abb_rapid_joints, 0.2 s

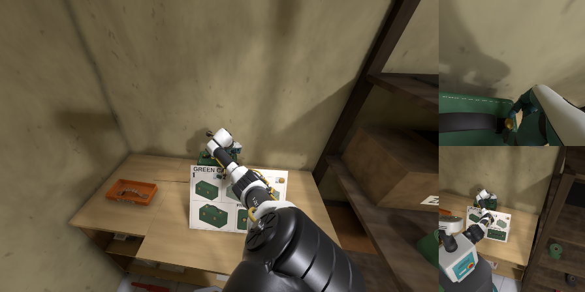R joints 29 43 50 1 -73 71, 413 -710 946, 0 -1 -100, -1 -100 1, 11, tips 14 29 124, 16 64 124, 7 45 63, -10 42 56, -22 41 51. Torso joints 451. Base. Head -54 37. Camera 43 -77 1568, 46 -65 -60, -81 -58 0
MoveAbsJ [29.1,42.6,49.7,1.1,-72.6,70.8], vmax, fine, tool0;
g_MoveTo 10.9;
Set_thumb [13.6,28.9,123.9];
Set_index [15.9,64.3,124.4];
Set_middle [6.8,45.3,62.6];
Set_ring [-10.2,41.9,55.8];
Set_little [-21.8,41.4,50.7];
Set_torso [451.3];
Set_base [0.0,0.0,0.0];
Set_head [-54.5,36.7];

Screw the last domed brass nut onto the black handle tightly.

MoveAbsJ [16.6,49.7,61.5,18.1,-62.1,52.2], vmax, fine, tool0;
g_MoveTo 10.7;
Set_thumb [13.5,29.0,123.7];
Set_index [15.9,63.2,124.3];
Set_middle [6.8,44.9,62.8];
Set_ring [-10.3,41.9,55.7];
Set_little [-21.3,41.0,51.5];
Set_base [-0.1,0.0,0.0];
